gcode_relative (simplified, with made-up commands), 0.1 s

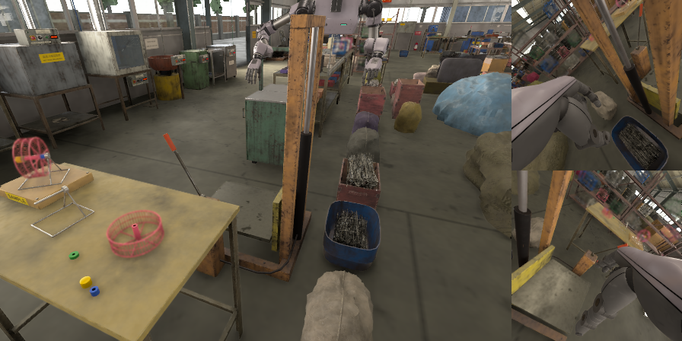R 378 -438 272, 0 0 -100, 100 0 0, 96, tips 15 -12 123, 26 105 124, 5 106 125, -16 106 122, -40 102 103. L 379 268 305, 0 0 -100, -97 25 0, 31, tips 15 -15 124, 23 -78 125, 5 -43 74, -11 -40 66, -27 -38 60. Base. Camera 2134 281 625, -81 -34 -49, -38 92 -1

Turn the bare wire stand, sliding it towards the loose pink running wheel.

M100 (base) -4.7 -15.0 0.1
